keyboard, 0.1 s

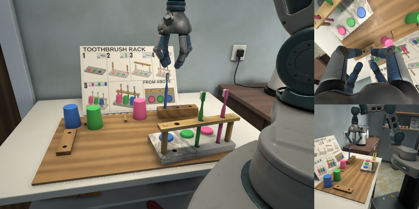R 58 141 694, 0 100 0, -47 0 89, 39, tips 0 -29 158, 30 0 157, 0 29 157, -30 0 157. Base. Camera 1147, 1 40 92, 100 -3 0

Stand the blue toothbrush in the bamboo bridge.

> a4 f12 w11 q8
